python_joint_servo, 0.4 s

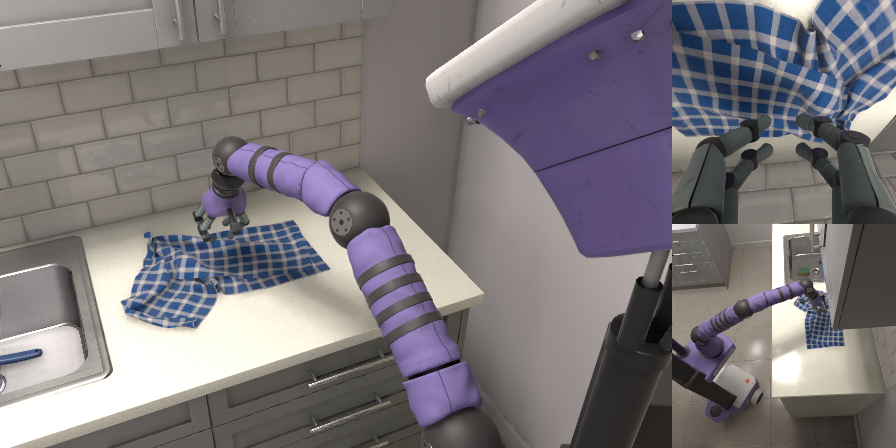R joints 59 52 32 51 -30 60 -65, 570 -531 1018, 27 -29 -92, 84 54 8, 26, tips 18 -21 147, 18 21 147, -18 21 147, -18 -21 147. Torso joints 501. Camera 168 629 1860, 10 -82 -57, -99 -12 0
arm.servo_j([1.029, 0.904, 0.557, 0.881, -0.530, 1.046, -1.130])
arm.gripper.move(0.026)
arm.move_thumb(0.018, -0.021, 0.147)
arm.move_index(0.018, 0.021, 0.147)
arm.move_middle(-0.018, 0.021, 0.147)
arm.move_ring(-0.018, -0.021, 0.147)
torso.move(0.501)

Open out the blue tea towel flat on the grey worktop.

arm.servo_j([1.151, 0.880, 0.554, 0.927, -0.474, 1.205, -1.254])
arm.move_thumb(0.018, -0.020, 0.147)
